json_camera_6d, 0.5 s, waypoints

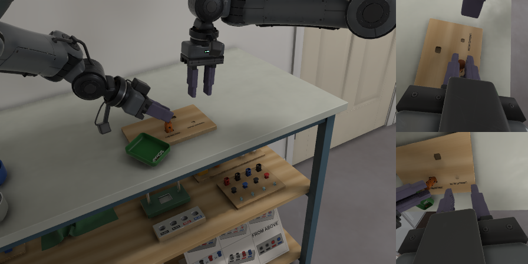R 5 -106 844, -6 87 49, 89 -17 42, 34. L -82 -46 829, 72 32 62, 45 46 -76, 14. Base. Camera 478, -9 -83 -55
{"right": {"position": [0.005, -0.106, 0.844], "rotation": [-0.449, -0.461, 0.765, 0.891, -0.169, 0.421], "gripper": 0.034}, "left": {"position": [-0.082, -0.046, 0.829], "rotation": [0.529, -0.827, -0.191, 0.451, 0.465, -0.762], "gripper": 0.014}, "base": [0.000, 0.000, 0.000]}

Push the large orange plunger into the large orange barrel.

{"right": {"position": [0.005, -0.106, 0.844], "rotation": [-0.449, -0.461, 0.765, 0.891, -0.169, 0.421], "gripper": 0.034}, "left": {"position": [-0.081, -0.039, 0.834], "rotation": [0.529, -0.827, -0.191, 0.451, 0.465, -0.762], "gripper": 0.000}, "base": [0.000, 0.000, 0.000]}
